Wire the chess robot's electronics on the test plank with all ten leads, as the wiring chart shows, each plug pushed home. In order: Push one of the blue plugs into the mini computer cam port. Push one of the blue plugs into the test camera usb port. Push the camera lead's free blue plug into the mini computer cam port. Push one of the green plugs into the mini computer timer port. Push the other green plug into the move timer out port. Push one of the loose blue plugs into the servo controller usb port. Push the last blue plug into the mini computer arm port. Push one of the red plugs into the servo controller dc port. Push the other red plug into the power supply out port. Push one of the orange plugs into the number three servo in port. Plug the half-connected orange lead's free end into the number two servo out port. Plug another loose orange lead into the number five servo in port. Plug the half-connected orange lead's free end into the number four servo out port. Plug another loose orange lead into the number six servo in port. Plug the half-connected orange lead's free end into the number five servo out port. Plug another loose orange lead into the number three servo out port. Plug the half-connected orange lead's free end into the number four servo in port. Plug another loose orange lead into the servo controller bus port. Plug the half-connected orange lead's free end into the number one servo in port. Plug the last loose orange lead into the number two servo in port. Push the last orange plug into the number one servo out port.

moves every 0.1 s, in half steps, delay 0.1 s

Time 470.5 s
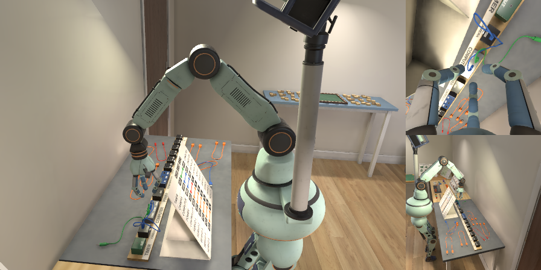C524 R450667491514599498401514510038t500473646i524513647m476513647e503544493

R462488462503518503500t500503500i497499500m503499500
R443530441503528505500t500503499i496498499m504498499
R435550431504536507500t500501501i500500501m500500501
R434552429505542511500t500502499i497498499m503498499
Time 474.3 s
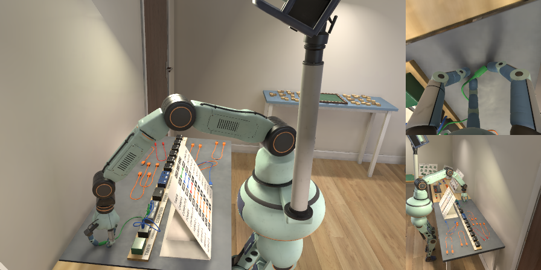C524 R417704458494600499437497578030t500485647i533519646m486508647e482583474

hold
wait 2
Rt500503500m502499500
R500504500500500498500
Rm502499500
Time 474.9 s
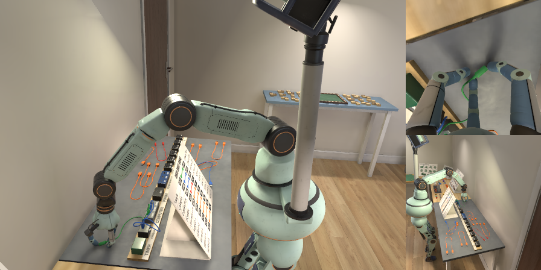C524 R417704458494600499437497578029t500486647i533519646m487507647e482583474

Rt500503500m502499500
Rt500503500m502499500
Rm502499500
Rm502499500
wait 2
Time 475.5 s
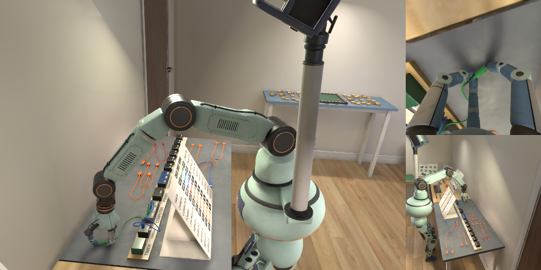C524 R417704458494600499438497578023t500490647i533519646m490506647e482583474

R502500500499500504500m502499499
R502496500498500511500
R500492500497500515500m502499499
R500490500497500515500m501500500
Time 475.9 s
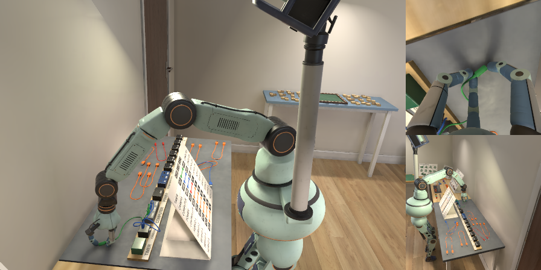C524 R417704458489599498438494578022t500490647i533519646m492505646e483579475

R500488500497500513500m499500500
R502490500497500513500m499500500
hold
hold
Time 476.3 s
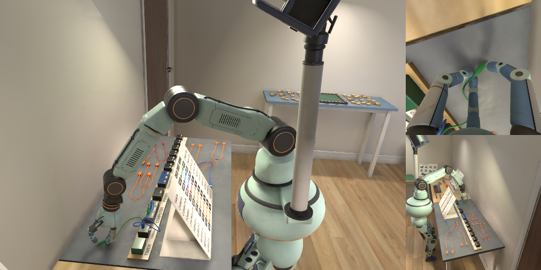C524 R417702458479598496439490578022t500490647i533519646m491505646e485575475

hold
Ri496498500
hold
Ri496498500
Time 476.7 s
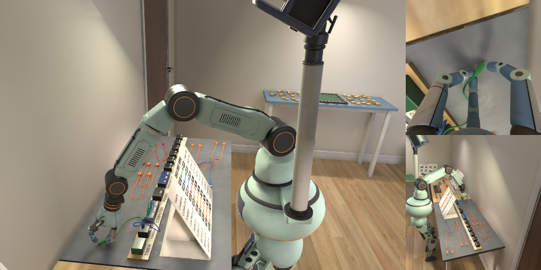C524 R417702458478598496439490578021t500490647i531518646m491505646e485575475

Ri496498500
Ri496498500
Ri496498500
Ri496498500
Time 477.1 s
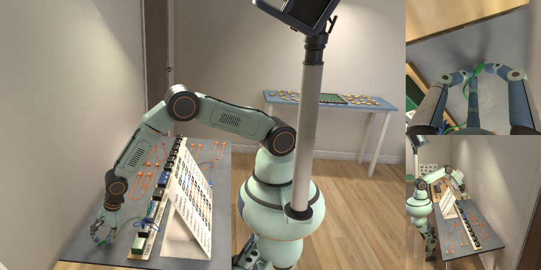C524 R417702458478598496439490578017t500490647i526515646m491505646e485575475

Ri496498500
Ri497498500
Ri496498500
Ri497498500
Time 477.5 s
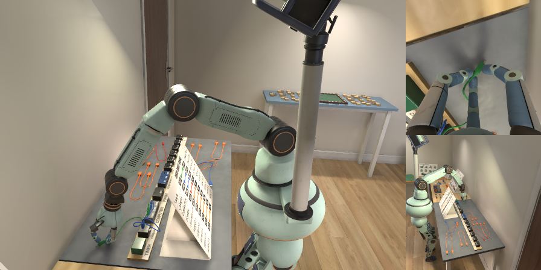C524 R417702458478598496439490578014t500490647i522513646m491505646e485575475

Ri496498500
Ri496498500
Ri499499500
Rt500504498i497498498m505498498
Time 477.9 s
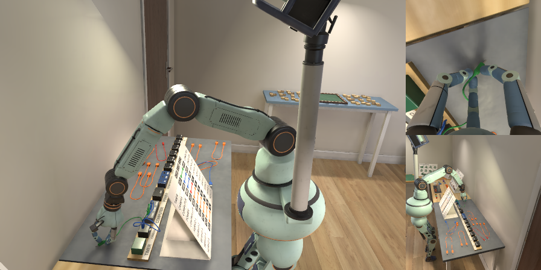C524 R417702458478598496439489578012t500490647i519512647m491505647e485575475

Ri496497498
hold
Rt500504498i496497498m505497497
Rt500505498i495497498m506497497
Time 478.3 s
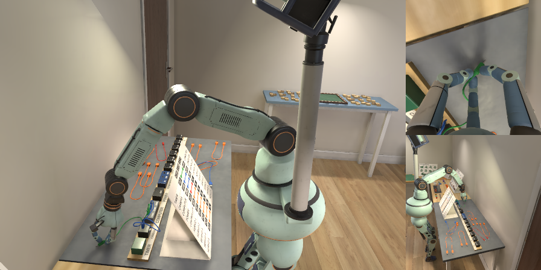C524 R417702458478598496439489578010t500491646i519511646m492504646e485575475

Ri494497498
R500500500
hold
R500498500t500505497m507496496
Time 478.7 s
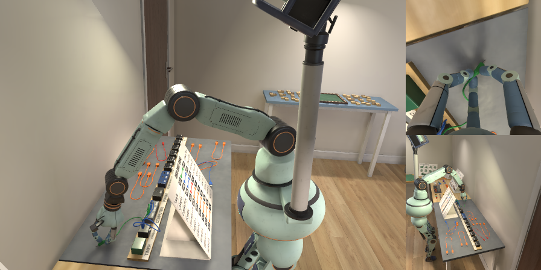C524 R417701458478598496439489578009t500492646i518511646m492504646e485575475

Ri494496497
R500496500t500505498i495497498
R500494500
hold
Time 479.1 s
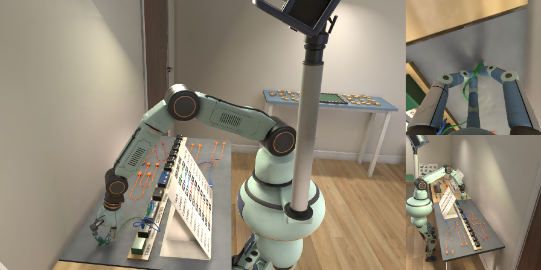C524 R417701458478598496439489578008t500492646i516510645m493505646e485574475

R500498500m506496497
hold
hold
hold
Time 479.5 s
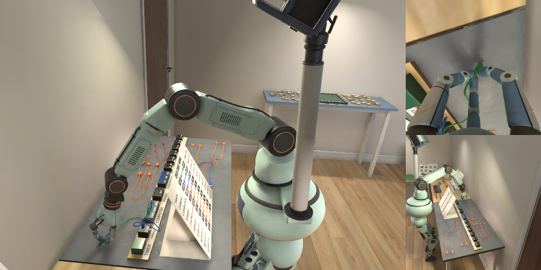C524 R417700458478598496439490578007t500492646i516509645m493505646e485574475

hold
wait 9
R500496500
R500490500
R500484500
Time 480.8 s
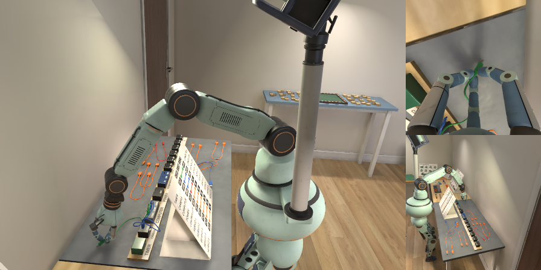C524 R417700458478598496439490578006t500493646i515509645m493505646e486573475

R500482500
R500478500
R500476500
R500484500
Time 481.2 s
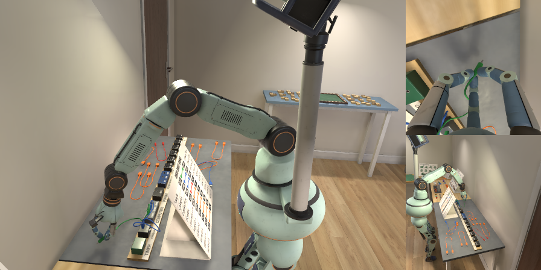C524 R417695458478598496439489578006t500493646i515509645m493505646e487570476

hold
hold
R514480497498506492500
R529462493495514481500
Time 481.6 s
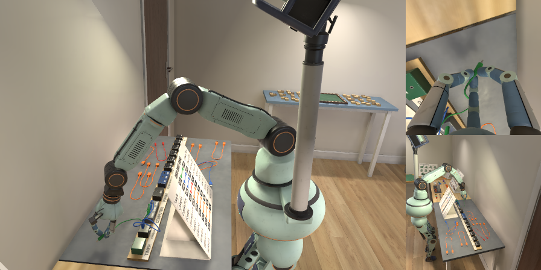C524 R418694458479598496439490579006t500493646i515509645m493505646e488568476

R543456490494522466500t500505497i497498499m507495496
R549462491493528454500t500506497i496498499
R551464488496530446500t500507497i495497498m509494495
R547470489497530445500
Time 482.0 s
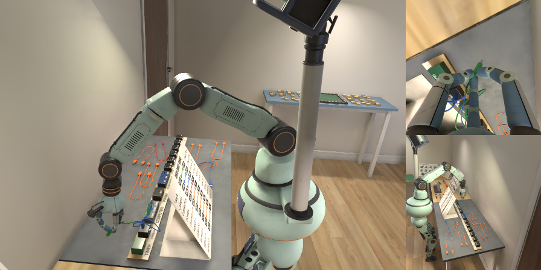C524 R428685456505600493453508588005t500493646i514508645m493505646e488567476

R547470489501530444500i495497498m509493495
R549472491504528446500t500507496
R557480489508528445500
R558492486509526451500
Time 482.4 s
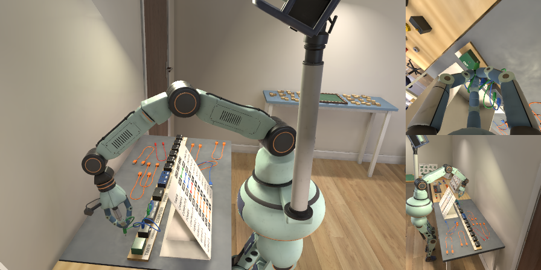C524 R439678453541591489479521596002t500494646i513507644m496505645e484576476

R539520491507516468500t500507497
R516542496
R504534499t500505497i497499498m506494496
Rt500504498i498500499m504495497
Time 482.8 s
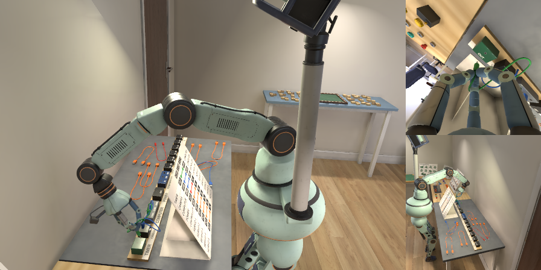C524 R447683452557582488493519598002t500495646i513507644m496505646e482584476

Ri499500500m503495498
Rm504495497
R500498500i498499499
R500488500500492510500i498499499
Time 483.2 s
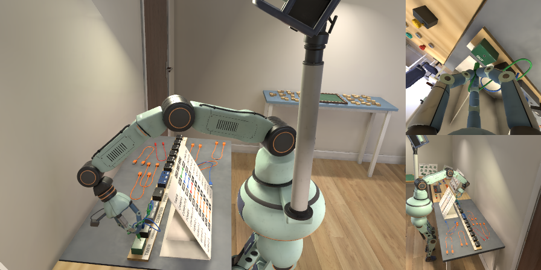C524 R447683452557582488493520598002t500494646i513507645m496505646e482584476

R502480500504482524500i499500500m503495498
R506482499507472537500t500504498
R508492498508464543500
R506504499509468537500i498499499m504495497
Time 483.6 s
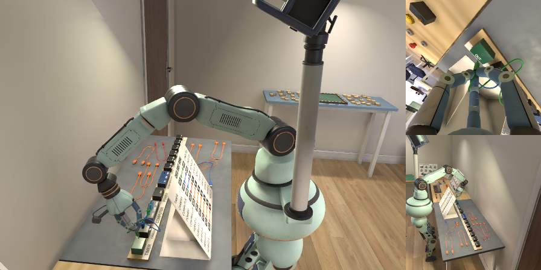C524 R447680452540592498474513596002t500494646i513507645m496505646e489568472

R503512497508478525500i499500499m503496497
R500510498503490514500t500503499m502496498
R500504500i500500501
hold
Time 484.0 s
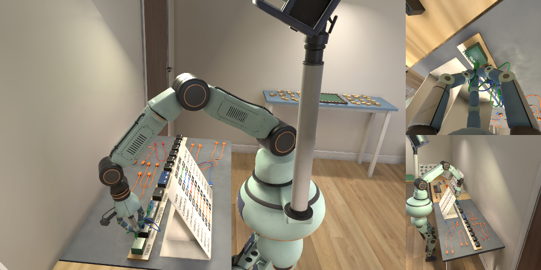C524 R447682452524597506460504592002t500494646i514508644m496505646e492563470

hold
R503508497505500497500m502497499
R505516497509500494500i501500500m501497499
R503514497507500494500t500502499i501501500
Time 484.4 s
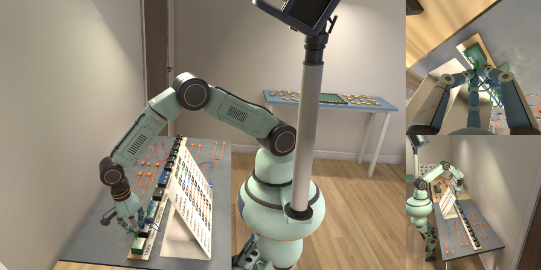C524 R448684452526596509460502592002t500494647i514508646m496504646e491566468

R502508500m501498499
hold
Ri501501501m500498500
hold
